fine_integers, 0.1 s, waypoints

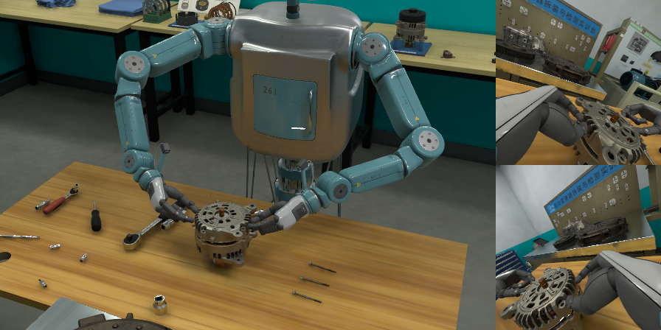R 585 -90 136, -13 90 -43, 99 14 0, 15, tips 14 27 123, 15 70 125, 6 43 69. L 564 68 133, 12 -90 -42, -99 -14 0, 0, tips 16 -40 120, 16 -60 123, 6 -43 68. Base. Camera 1671 512 958, -81 -33 -48, -38 93 -1
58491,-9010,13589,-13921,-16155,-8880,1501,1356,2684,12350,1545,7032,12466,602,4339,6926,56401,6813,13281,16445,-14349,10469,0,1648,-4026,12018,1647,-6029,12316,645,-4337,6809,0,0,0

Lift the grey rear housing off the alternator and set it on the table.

58440,-9015,12472,-13942,-16139,-8918,431,1550,3402,12227,1598,6142,12345,602,4343,6612,56100,6803,12452,16328,-14386,10426,2445,1448,-2026,12418,1462,-7595,12621,642,-4347,7162,-19,-2,-4
